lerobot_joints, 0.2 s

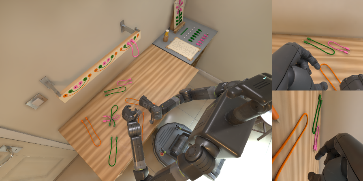R joints 39 -3 -69 89 -27 -100 19, 470 21 84, 35 -67 -65, 91 42 5, 16, tips 15 25 124, 15 69 125, 6 43 74, -10 40 66, -21 39 60. L joints 25 52 -24 121 54 -56 68, 469 174 202, 12 -70 -71, -99 -16 0, 17, tips 15 -25 125, 15 -69 125, 6 -43 74, -10 -40 66, -21 -39 60. Torso joints 332. Base. Camera 217 410 1100, 32 -36 -88, -77 -63 -2
{"right_j1.pos": 38.8, "right_j2.pos": -3.2, "right_j3.pos": -69.3, "right_j4.pos": 89.0, "right_j5.pos": -26.9, "right_j6.pos": -100.0, "right_j7.pos": 19.4, "right_grip.pos": 17, "right_thumb_x.pos": 14.8, "right_thumb_y.pos": 25.2, "right_thumb_z.pos": 124.3, "right_index_x.pos": 15.3, "right_index_y.pos": 69.0, "right_index_z.pos": 125.0, "right_middle_x.pos": 6.5, "right_middle_y.pos": 43.5, "right_middle_z.pos": 74.1, "right_ring_x.pos": -9.8, "right_ring_y.pos": 40.5, "right_ring_z.pos": 66.3, "right_little_x.pos": -21.4, "right_little_y.pos": 39.0, "right_little_z.pos": 59.6, "left_j1.pos": 25.1, "left_j2.pos": 52.3, "left_j3.pos": -24.0, "left_j4.pos": 121.1, "left_j5.pos": 54.1, "left_j6.pos": -55.8, "left_j7.pos": 68.0, "left_grip.pos": 17, "left_thumb_x.pos": 14.8, "left_thumb_y.pos": -24.6, "left_thumb_z.pos": 124.5, "left_index_x.pos": 15.5, "left_index_y.pos": -68.9, "left_index_z.pos": 125.3, "left_middle_x.pos": 6.5, "left_middle_y.pos": -43.3, "left_middle_z.pos": 73.9, "left_ring_x.pos": -9.5, "left_ring_y.pos": -40.1, "left_ring_z.pos": 65.7, "left_little_x.pos": -21.4, "left_little_y.pos": -39.2, "left_little_z.pos": 59.6, "t1.pos": 332.1, "forward.pos": 0.0, "left.pos": 0.0, "turn_left.pos": 0.0}

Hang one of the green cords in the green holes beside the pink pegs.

{"right_j1.pos": 39.2, "right_j2.pos": -3.0, "right_j3.pos": -71.2, "right_j4.pos": 87.8, "right_j5.pos": -26.0, "right_j6.pos": -99.9, "right_j7.pos": 21.6, "right_grip.pos": 17, "right_thumb_x.pos": 14.8, "right_thumb_y.pos": 25.4, "right_thumb_z.pos": 124.3, "right_index_x.pos": 15.0, "right_index_y.pos": 69.6, "right_index_z.pos": 125.5, "right_middle_x.pos": 6.4, "right_middle_y.pos": 43.4, "right_middle_z.pos": 74.1, "right_ring_x.pos": -9.8, "right_ring_y.pos": 40.5, "right_ring_z.pos": 66.4, "right_little_x.pos": -20.9, "right_little_y.pos": 38.8, "right_little_z.pos": 58.9, "left_j1.pos": 25.0, "left_j2.pos": 52.3, "left_j3.pos": -24.1, "left_j4.pos": 121.0, "left_j5.pos": 54.0, "left_j6.pos": -55.8, "left_j7.pos": 68.0, "left_grip.pos": 17, "left_thumb_x.pos": 14.9, "left_thumb_y.pos": -24.3, "left_thumb_z.pos": 124.6, "left_index_x.pos": 15.4, "left_index_y.pos": -69.1, "left_index_z.pos": 125.3, "left_middle_x.pos": 6.4, "left_middle_y.pos": -43.4, "left_middle_z.pos": 73.6, "left_ring_x.pos": -9.6, "left_ring_y.pos": -40.3, "left_ring_z.pos": 65.4, "left_little_x.pos": -21.2, "left_little_y.pos": -39.3, "left_little_z.pos": 59.4, "t1.pos": 332.6, "forward.pos": 0.0, "left.pos": 0.0, "turn_left.pos": 0.0}
